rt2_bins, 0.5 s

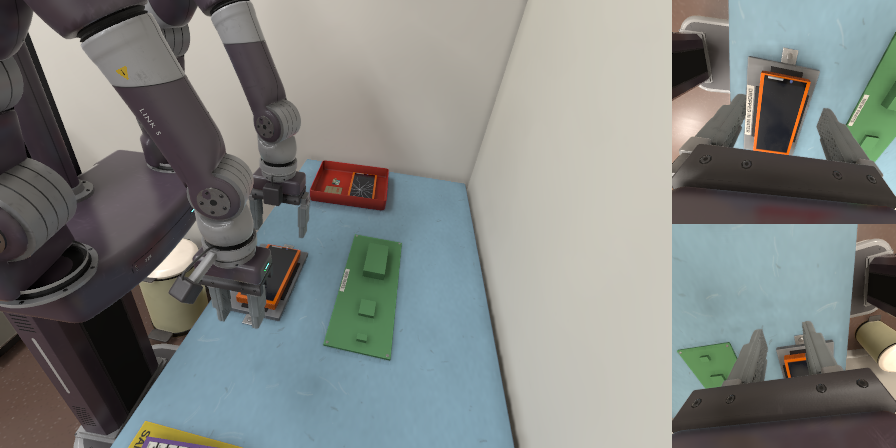R 327 -154 101, 2 0 -100, -100 7 -2, 45. L 326 85 102, 0 0 -100, 100 -7 0, 87. Base. Camera 494 -506 540, -7 82 -57, 99 13 7

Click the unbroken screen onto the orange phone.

1 128 128 128 128 128 128 133 128 128 128 128 128 128 18 128 128 128
